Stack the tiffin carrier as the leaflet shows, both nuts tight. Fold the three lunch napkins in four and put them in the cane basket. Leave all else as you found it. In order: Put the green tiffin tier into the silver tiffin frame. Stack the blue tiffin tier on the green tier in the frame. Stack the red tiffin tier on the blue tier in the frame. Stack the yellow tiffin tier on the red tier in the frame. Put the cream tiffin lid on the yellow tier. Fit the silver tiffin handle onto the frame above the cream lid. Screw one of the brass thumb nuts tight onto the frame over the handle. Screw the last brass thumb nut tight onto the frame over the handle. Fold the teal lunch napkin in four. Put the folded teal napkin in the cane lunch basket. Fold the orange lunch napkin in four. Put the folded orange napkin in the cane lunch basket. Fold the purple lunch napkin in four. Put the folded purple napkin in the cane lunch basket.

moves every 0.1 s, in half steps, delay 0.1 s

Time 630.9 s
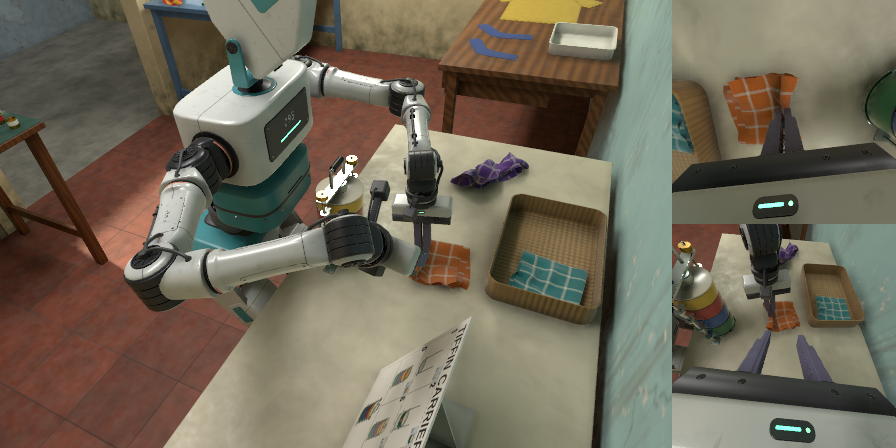C542 R523659406540571558583500444049e423630371 L539708452508600498404508526003e534641528

L513472498499502497500
L514470496499502496500
L516470497501502496500
L513476498501502498500
L511482497
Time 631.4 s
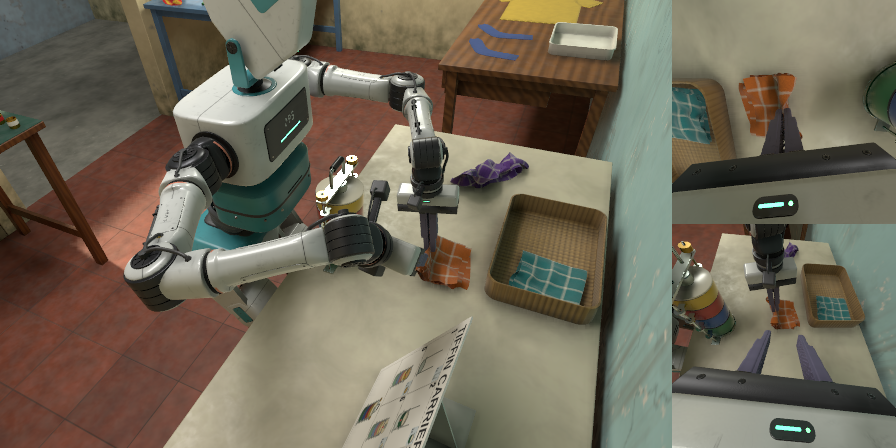C542 R523659406540571558583500444049e423630371 L542700451510599498404510528003e533637528

L507490498
hold
hold
hold
L502496501498502499500
L502490501
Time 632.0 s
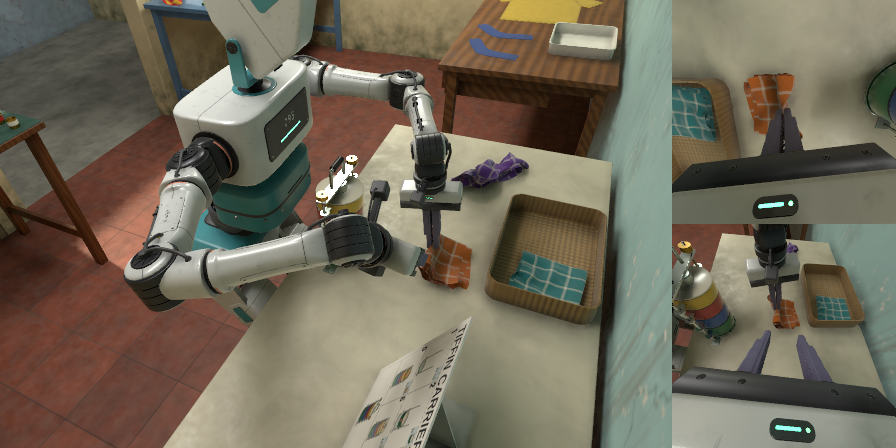C542 R523659406540571558583500444049e423630371 L543698451511599497405511528003e533636528

L504480501499500497500
L504470501499500496500e500474500
L506462502499500496500
L509456503497502495500
L513454504498502493500
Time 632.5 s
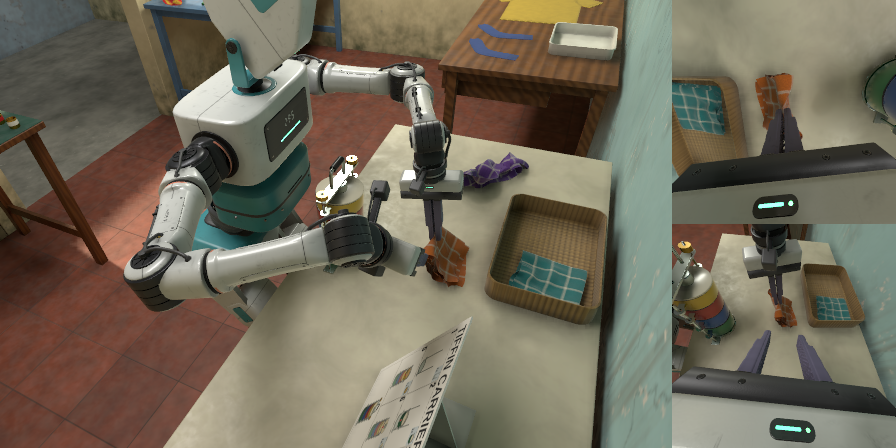C542 R523659406540571558583500444049e423630371 L545690451514599495405515529003e534631529

L515452505499502491500
L516452508497502491500
L520452511497502491500
L524454510497502491500
L526458511497502491500
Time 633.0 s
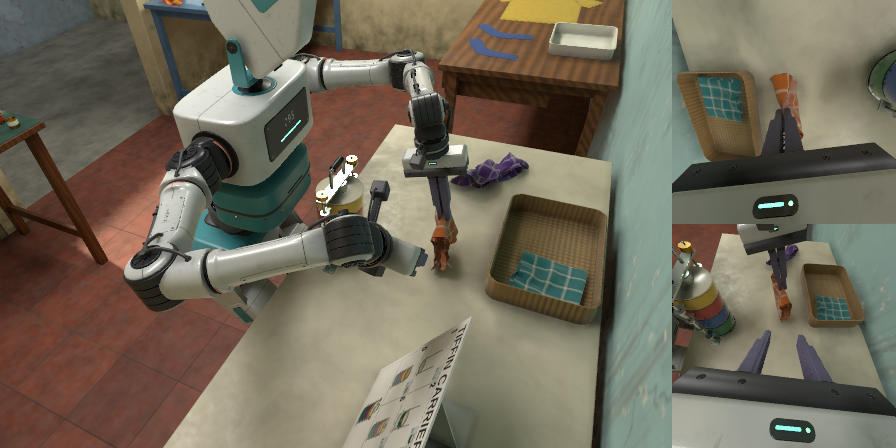C542 R523659406540571558583500444049e423630371 L550676454522597492408524530003e534624533

L529460514497502491500
L531462515495502490500
L535464514495502490500
L539468515497500489500
L541472516497502489500
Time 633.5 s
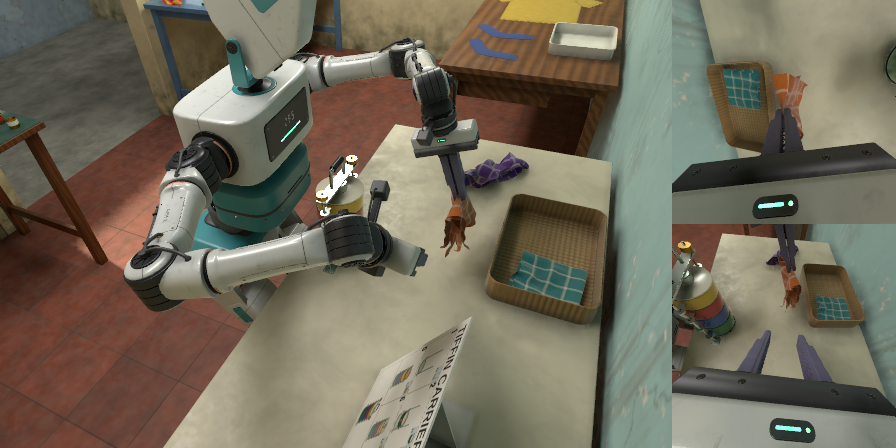C542 R523659406540571558583500444049e423630371 L559666458532594488411534530003e535620538

L543474516496502488500
L546476515496502488500e503488528
L547480516496502488500e504490527
L552484515496502488500e504496527
L554488516496502488500
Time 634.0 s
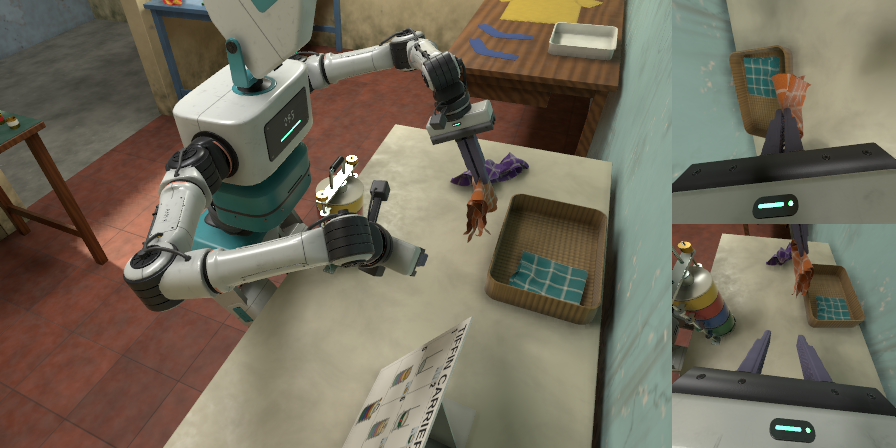C542 R523659406540571558583500444049e423630371 L572660462542590484416545531003e536618545

L556490516496502488500
L556494515496502488500
L557498513496502488500
L559500511494502487500
L561504514494502487500
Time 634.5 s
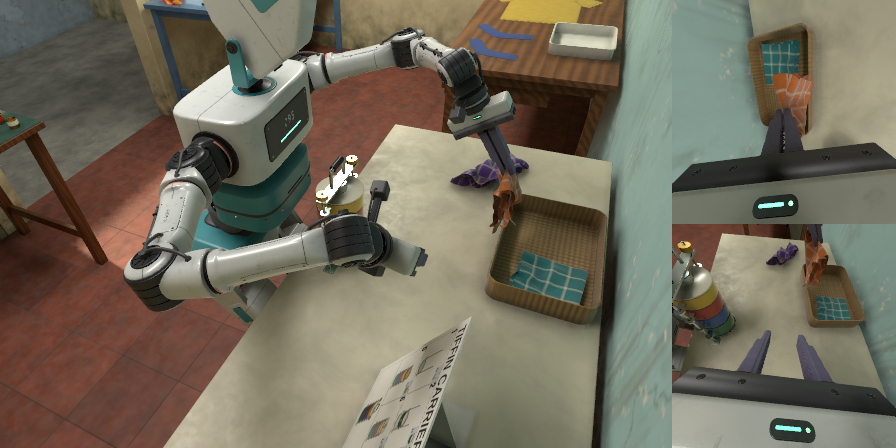C542 R523659406540571558583500444049e423630371 L590659467552583479423556530003e538620551

L559508511496502488500
L558510509496502486500
L559512507494502485500
L559518507494504487500
L557520506496504488500e503514511
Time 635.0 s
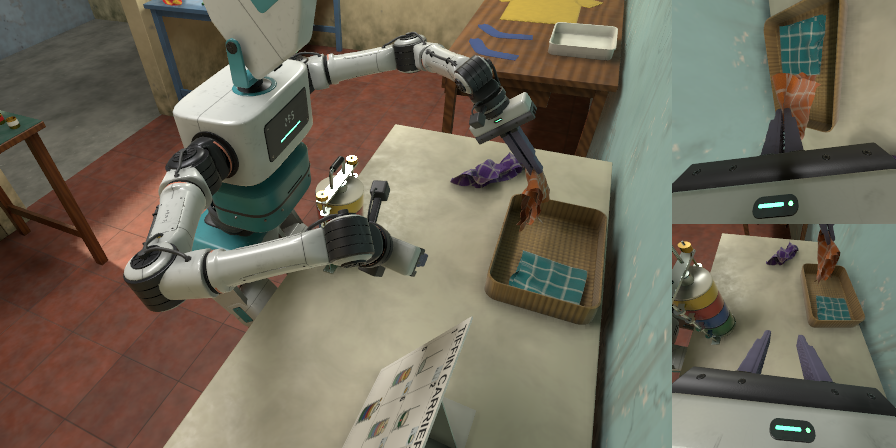C542 R523659406540571558583500444049e423630371 L605662469560576474430565529003e539625555

L554524503496502486500
L551524500494502485500
L545526498496502488500
L539526498495502490500
L529524495495502490500
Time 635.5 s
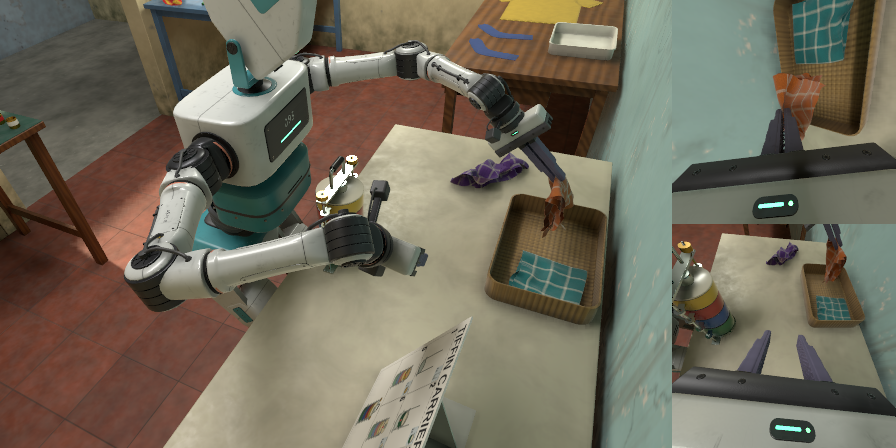C542 R523659406540571558583500444049e423630371 L618669469567568470438574528003e540631556

L525520496497502491500
L516514497
L507510498499500497500
hold
hold
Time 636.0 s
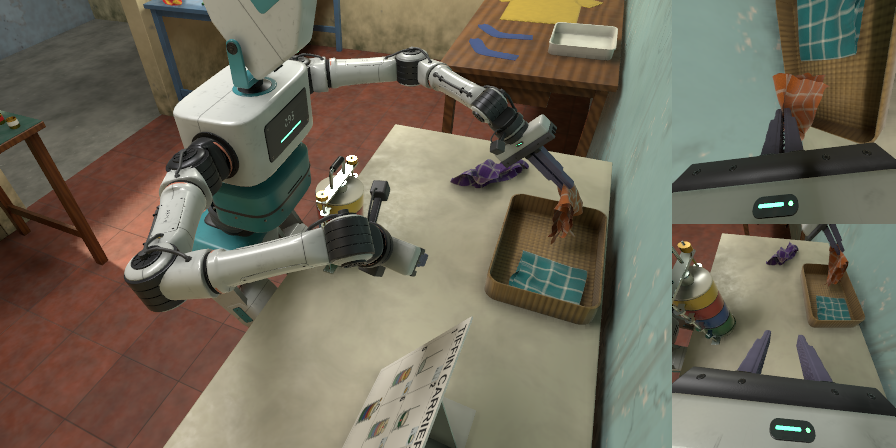C542 R523659406540571558583500444049e423630371 L622673468570564468442577527003e540634556

hold
hold
hold
hold
hold
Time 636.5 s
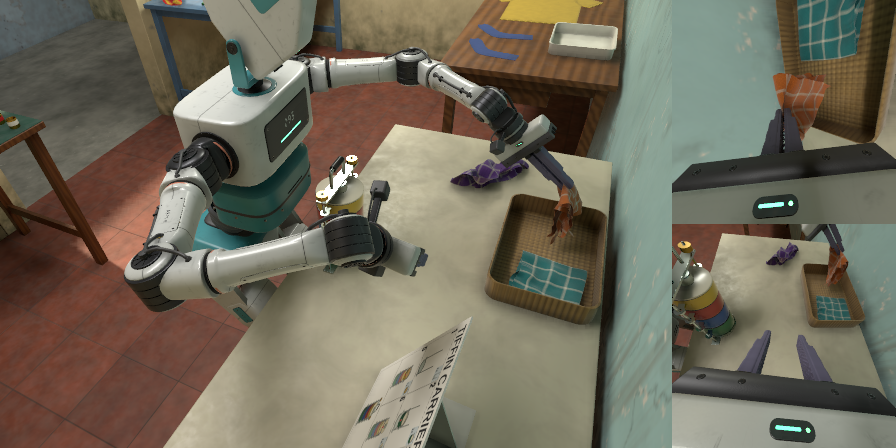C542 R523659406540571558583500444049e423630371 L622673468570564468442577527003e540634556

hold
hold
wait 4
L503500497
L506500494
L509502491499500497500
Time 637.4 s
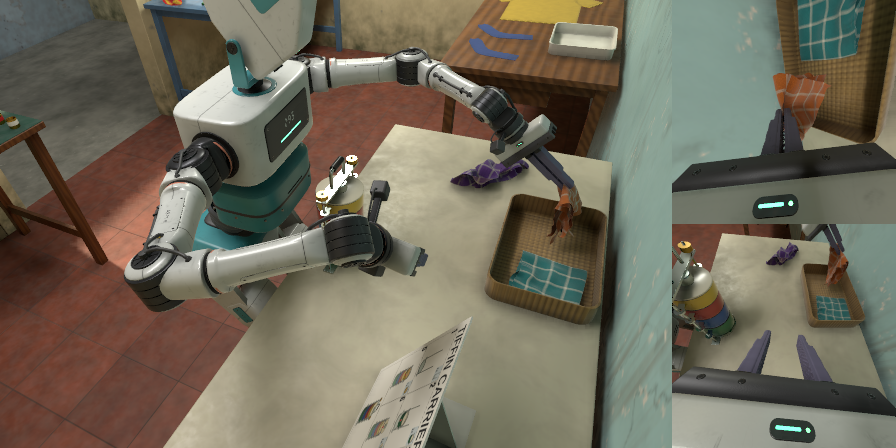C542 R523659406540571558583500444049e423630371 L623673468570564468442577527003e540634555

L515502486
L518504483499500496500
L519504481497500495500
L521506482497500495500
L522506484497500495500
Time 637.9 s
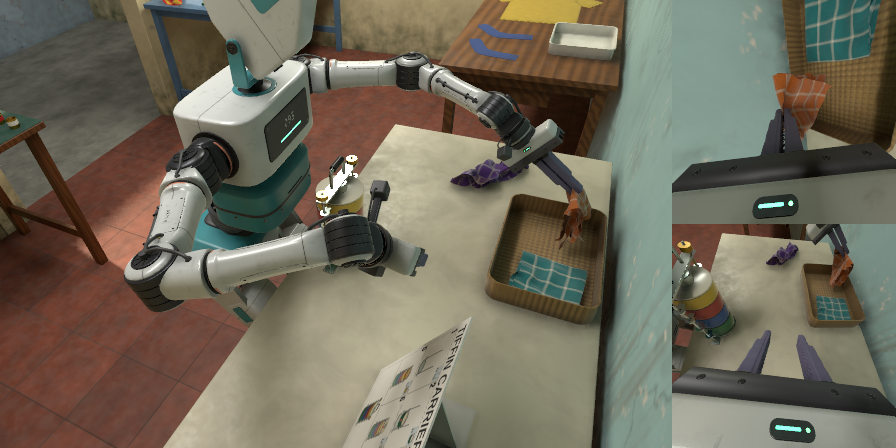C542 R523659406540571558583500444049e423630371 L627674464572561467444579525003e539635549

L517510487
L510514489499500497500
L501516496
L491516501
L485514508502500501500
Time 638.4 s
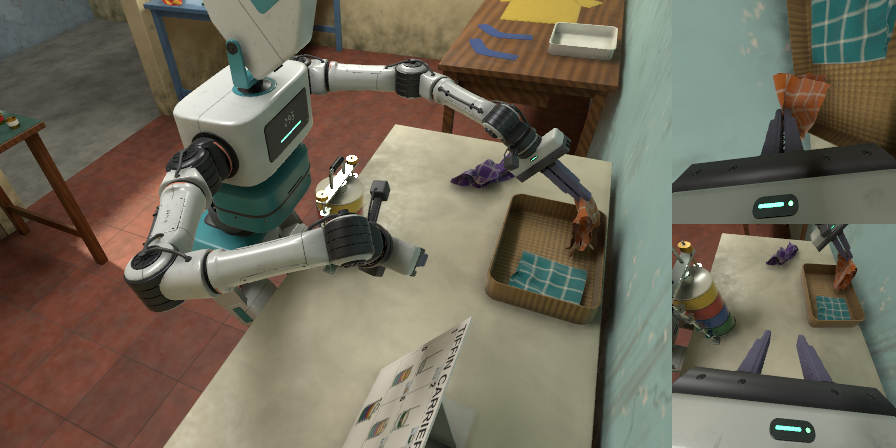C542 R523659406540571558583500444049e423630371 L630677461573559467446580525003e539638547

L479512512503500503500
L477510513503500505500
L474510515502500507500e503492522
L475512513502500507500
L477512513503500505500
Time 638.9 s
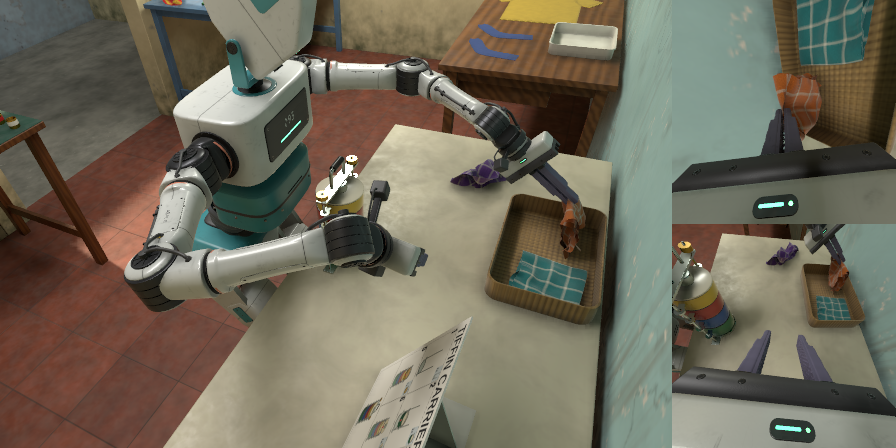C542 R523659406540571558583500444049e423630371 L623681465571563468442577526003e540637552

L479516514503500505500
L479516514503500505500
L479514512503500505500
L482512509503500505500
L489510507
